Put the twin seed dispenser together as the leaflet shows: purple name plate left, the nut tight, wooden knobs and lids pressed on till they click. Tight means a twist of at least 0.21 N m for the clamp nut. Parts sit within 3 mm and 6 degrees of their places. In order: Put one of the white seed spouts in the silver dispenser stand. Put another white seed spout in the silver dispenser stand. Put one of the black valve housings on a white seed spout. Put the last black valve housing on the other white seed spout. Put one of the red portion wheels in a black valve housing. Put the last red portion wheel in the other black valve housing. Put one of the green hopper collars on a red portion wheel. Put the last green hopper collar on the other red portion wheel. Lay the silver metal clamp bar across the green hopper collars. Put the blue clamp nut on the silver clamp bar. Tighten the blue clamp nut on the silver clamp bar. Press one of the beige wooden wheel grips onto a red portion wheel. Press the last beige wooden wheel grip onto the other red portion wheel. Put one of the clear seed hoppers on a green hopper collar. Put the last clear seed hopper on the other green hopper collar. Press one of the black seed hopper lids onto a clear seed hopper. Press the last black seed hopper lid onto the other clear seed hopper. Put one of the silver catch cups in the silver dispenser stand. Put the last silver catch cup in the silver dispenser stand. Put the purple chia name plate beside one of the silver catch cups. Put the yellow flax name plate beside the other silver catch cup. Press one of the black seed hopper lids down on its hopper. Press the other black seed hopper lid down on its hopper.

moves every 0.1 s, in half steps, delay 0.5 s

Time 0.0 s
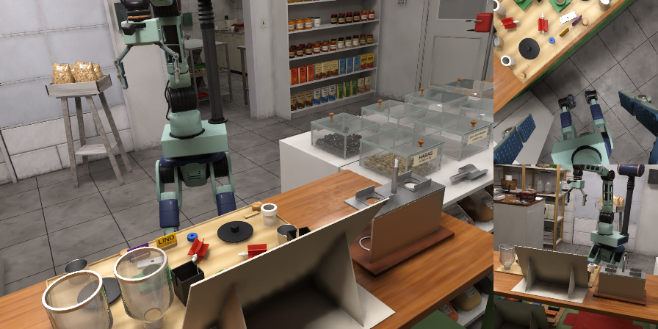C524 R426563530500600500401500489138e429509617

hold
R500496500
R500484500e500484500
R500470500e500466500
R500458500e500458500
R500448500e500460498
R500448500e500460498
R500458500e500460500
R500464500e500460500
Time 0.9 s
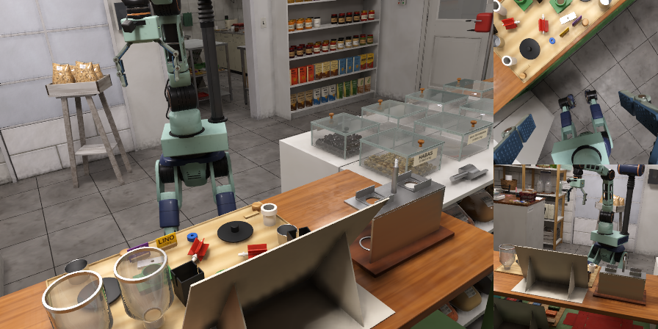C524 R427561530500600500401500489138e430507617

R500462500e500460500
R500460500e500460500
R500460500e500460500
R500462500e500460500
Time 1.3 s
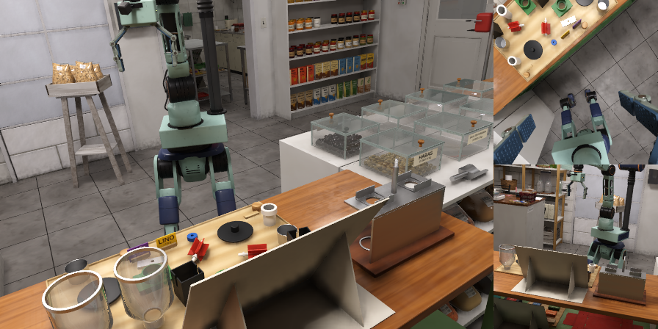C524 R426550530500600500401500489138e430498616

R500468500e500460502
R500482500e500468502
hold
hold
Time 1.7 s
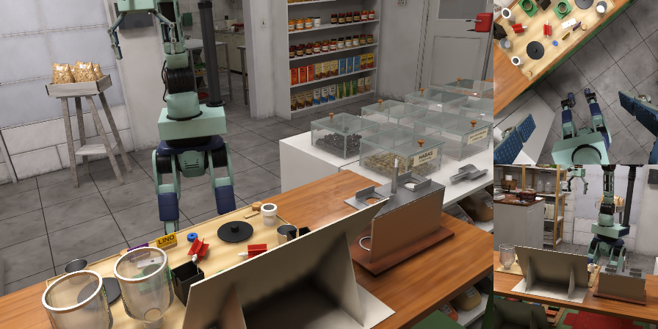C524 R426541530500600500401500489138e430490616

hold
hold
hold
B501501502
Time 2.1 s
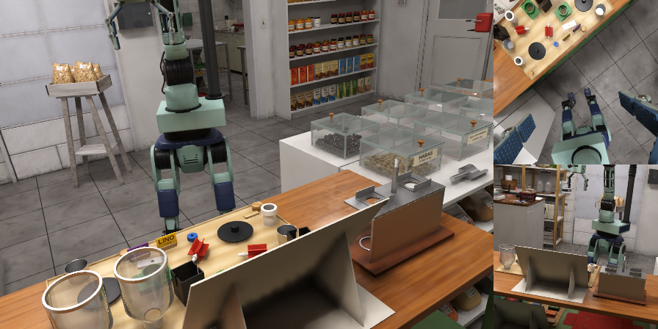C524 R426536530500600500401500489138e430481617

B506506508
B512512517
B518518526
B523524534
B527529539
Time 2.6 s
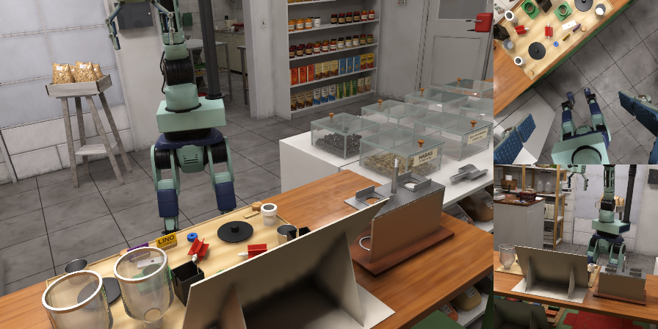C524 R426536530500600500401500489138e430481617

B530532544
B532534548
B533536551
R500500500 B533537551
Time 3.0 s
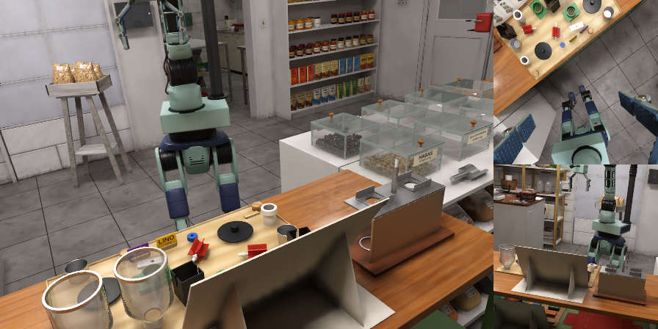C524 R437536526500600500401500484138e436481613

B532535548
B530532545
B526528540
B523525535
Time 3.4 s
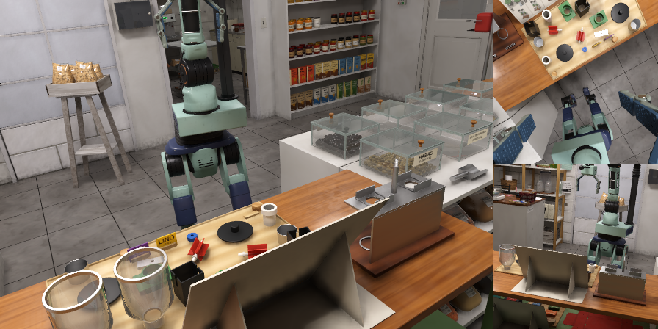C524 R467536517500600500404500471138e454481603

B518519526
B512513518
B507506510
hold
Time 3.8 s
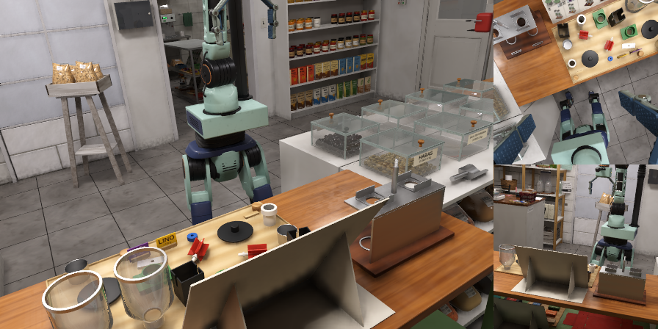C524 R506536512500600500410500456138e481481594

hold
hold
hold
hold
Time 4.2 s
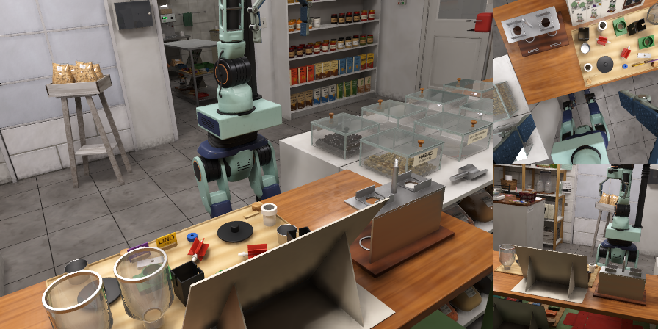C524 R523536513499600500414500449138e490481593

hold
hold
R493534495498500499460
R486570488497500498460
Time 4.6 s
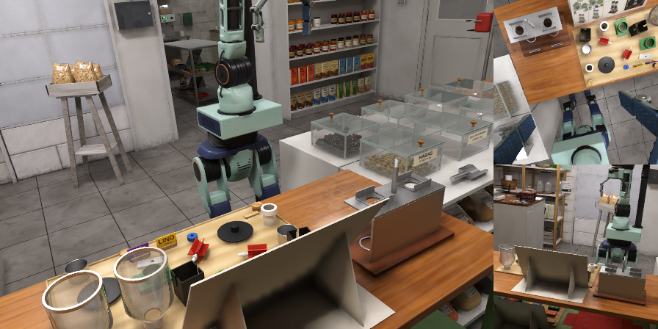C524 R523536512500600500414500449138e491481593

R481598482495500497460
R479612481495502497460
R478622480492502497460
R478622480492500497460
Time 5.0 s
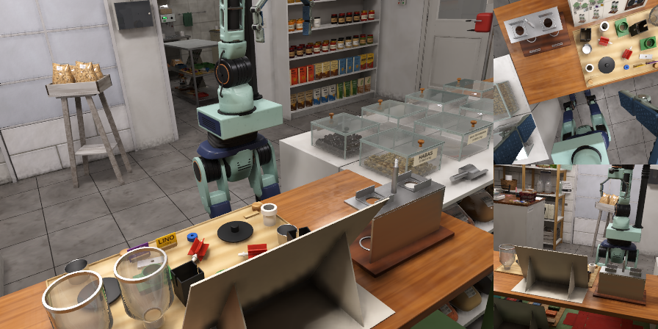C524 R523539512500600500414500449138e490481593

R477618481492500497473
R476622478492502497500
R476622478493502495500
R478622480493500495500
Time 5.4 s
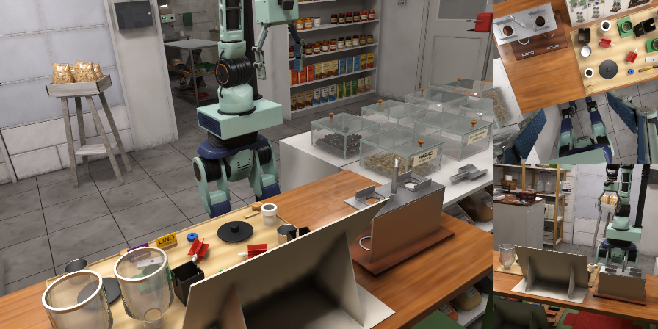C524 R519559509502600497414500450100e489481594

R478620480492500497500
R478620480492500497500
R479622481492500497500
R483622483492502497500
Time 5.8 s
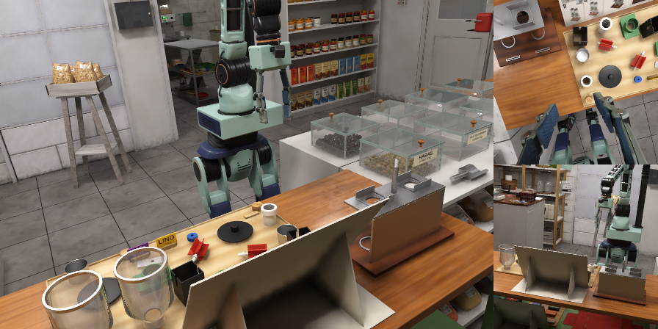C524 R514587504505600492413500450066e491482589

R488620489
R491612491
R496590495
R498566499
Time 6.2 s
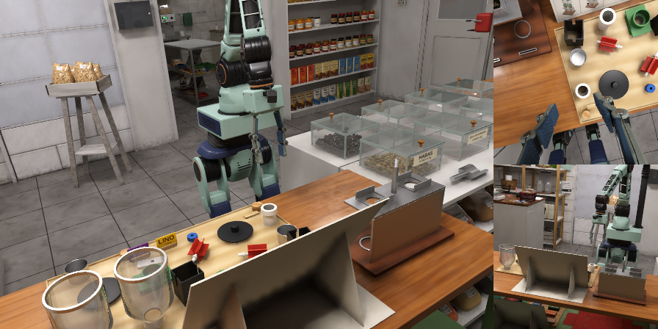C524 R509614500507599488413500450066e497486576

R500534500
R500510500498500499500
R501500498
hold
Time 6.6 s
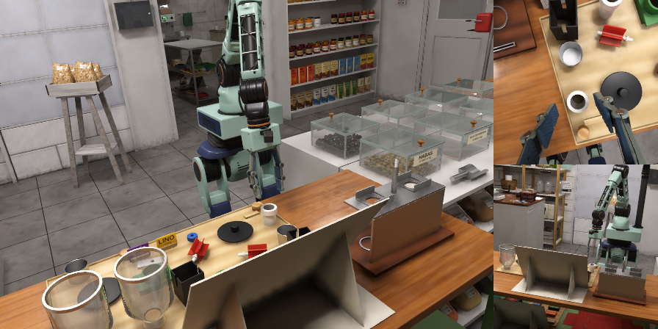C524 R506639498508599486413500451066e500495558

R500504500
R498518506
R498532510
R498524506
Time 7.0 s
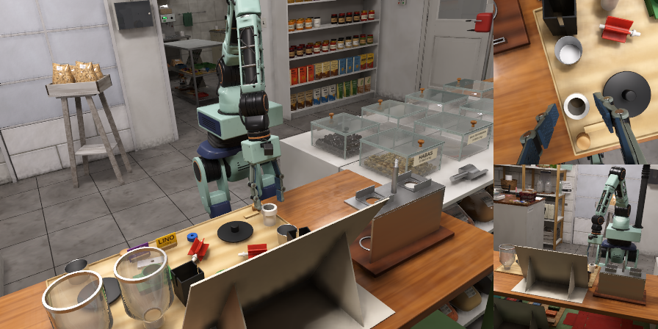C524 R506646498508599485413500451066e499500551

hold
R499500502
R499500502500500500460
R500500500500500500460
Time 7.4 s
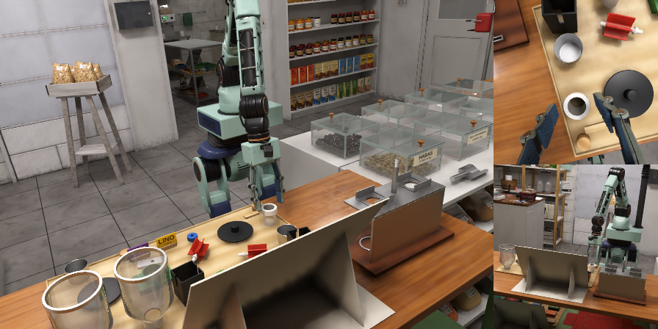C524 R506648499508599485413500451066e498500550

R500500500500500500460
R500500500500500500460
R500500500500500500490
R500500500500500500490
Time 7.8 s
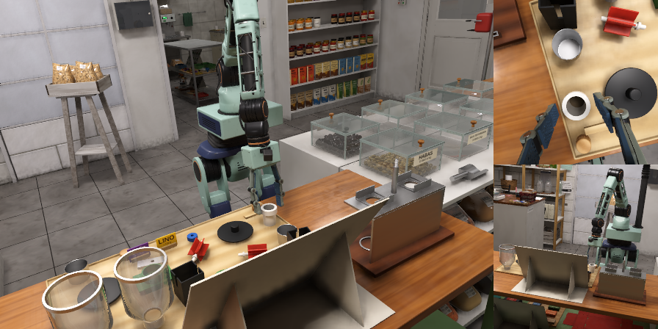C524 R506650499509599485413500451066e497502547

R500500500500500500490
hold
hold
hold
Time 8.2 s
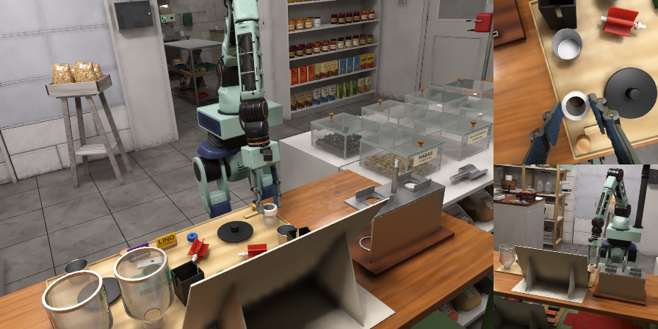C524 R506650499509599485413500451048e497502547

hold
R503472500
R508446499
R528444495
R553456491498500499500
R579456484
R596448481497500500500e563492542
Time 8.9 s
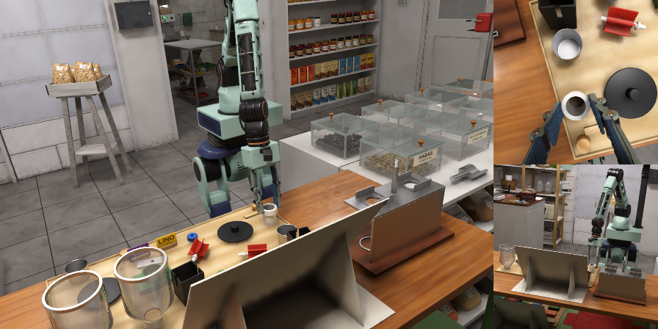C524 R506650499509599485413500451047e497502547

R606444481497500500500e561496542
R610444479497500498500e550498537
R608446478
R611446477497500498500
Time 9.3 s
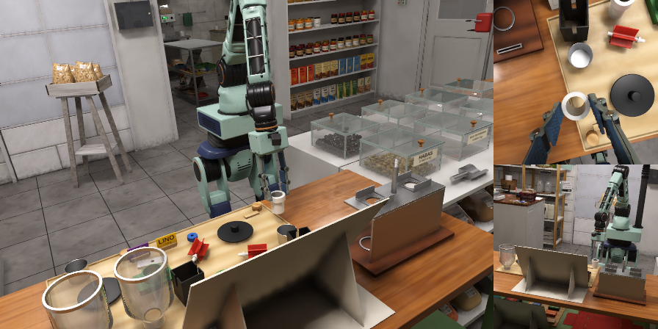C524 R514638498509598484413500451047e502497556

R606450477
R608450475497500498500
R610452475
R613452474497498498500
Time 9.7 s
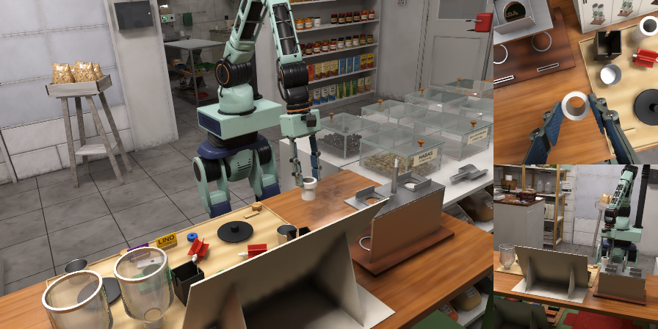C524 R537626493510598483413500451047e514495565

R612454473
R610458472495500497500
R607460472
R598464475
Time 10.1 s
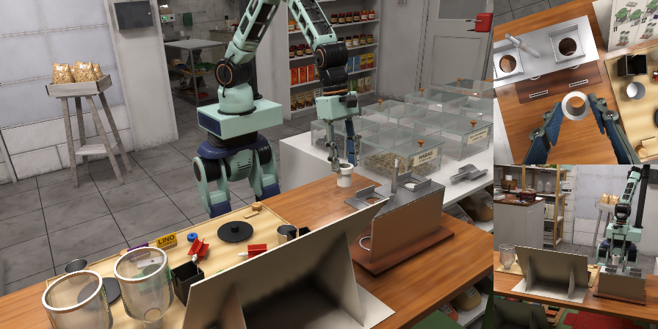C524 R561615488510598481413500451047e524498569

R577482481497500498500
R557502484
R534524490
R513536495
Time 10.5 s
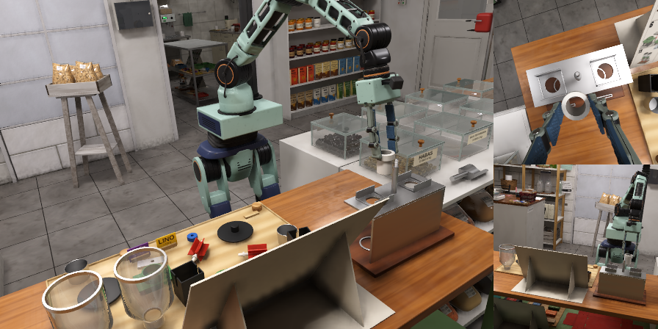C524 R586605482511597479413499451047e534505568

R503526500
hold
hold
R500500500
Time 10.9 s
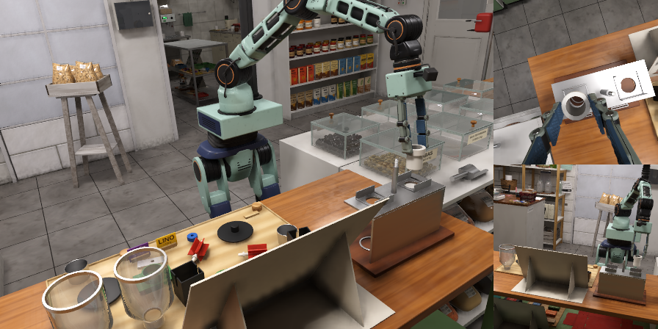C524 R602603478511597478413499451047e542516563

R500504500
R493520503500500497500
R488538506
R491534506
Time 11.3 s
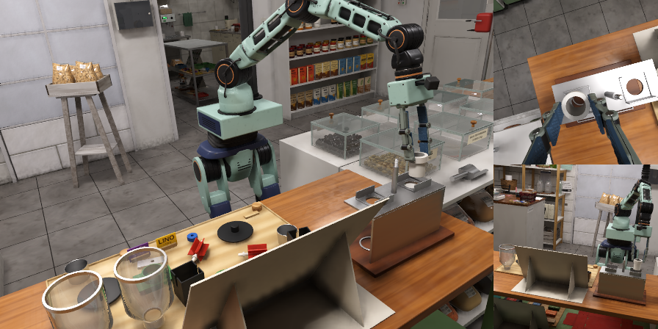C524 R602607478512597478413499451047e543518562

R496522502
R500512500
R500508500
R499504502
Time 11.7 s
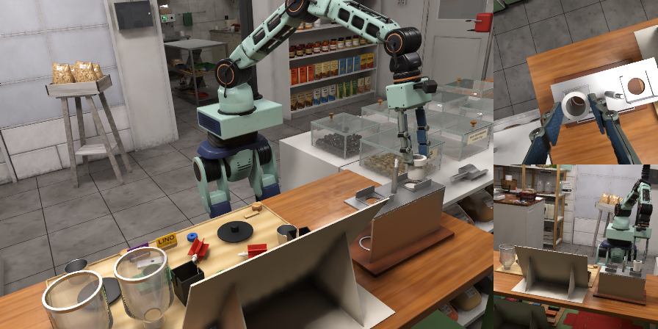C524 R601610479513597478413500451047e543517562

R498504503
R499504502
R502506501503498502500
R503506495508500506500
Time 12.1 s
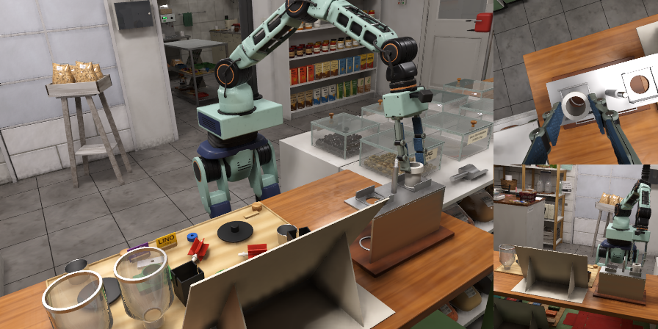C524 R601615479513597478413500451047e543518562

R506508492514500508500
hold
R500502497
R500498500500500500500
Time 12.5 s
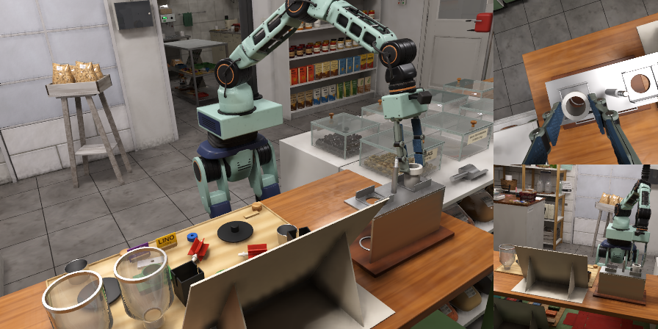C524 R601616480513597479413500450047e544518562

hold
hold
R500516500
R498532499
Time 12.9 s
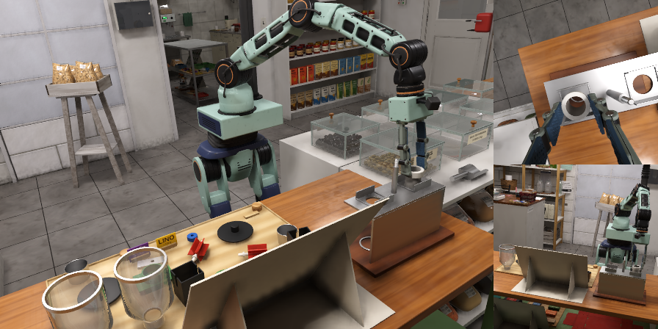C524 R601617478509598485413500450047e545524557

R498540499e510516500
R500534497
R500520500
hold
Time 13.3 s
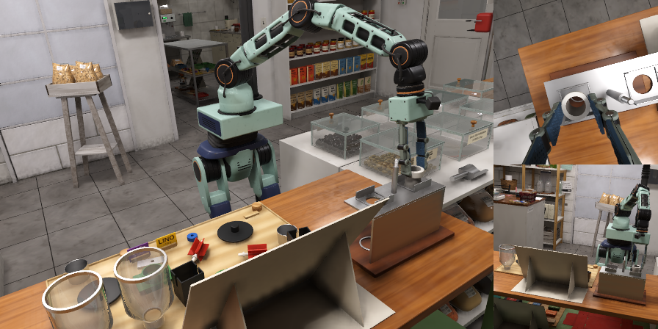C524 R601617478509599485413500450047e545525557

hold
R500504500500500500510
R500504500500500500509
hold
